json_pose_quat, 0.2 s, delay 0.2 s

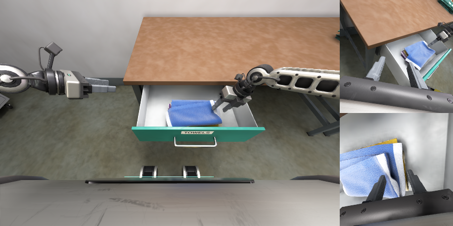R 419 -242 725, 0 28 -96, 0 -96 -28, 52. L 410 223 884, 49 -66 -57, -69 -69 20, 53. Base. Head 0 58. Camera 109 0 1179, 53 0 -85, 0 -100 0
{"right": {"position": [0.419, -0.242, 0.725], "rotation": [0.144, -0.990, 0.001, -0.002], "gripper": 0.052}, "left": {"position": [0.410, 0.223, 0.884], "rotation": [0.257, 0.836, -0.297, 0.384], "gripper": 0.053}, "base": [0.000, 0.000, 0.000], "head": [-0.001, 1.011]}

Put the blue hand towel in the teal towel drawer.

{"right": {"position": [0.420, -0.245, 0.728], "rotation": [0.132, -0.991, 0.001, -0.001]}, "left": {"rotation": [0.256, 0.836, -0.298, 0.383]}, "head": [-0.002, 1.010]}
